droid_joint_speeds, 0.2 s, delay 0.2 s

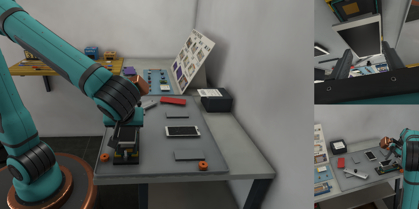R joints 39 -10 125 32 84 -126, 446 -157 79, 12 58 -81, -98 20 -1, 58. Camera 404 -705 473, 22 85 -49, 97 -23 3

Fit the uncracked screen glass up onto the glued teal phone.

[0.00, 0.00, 0.00, 0.00, 0.00, 0.00, 0.50]
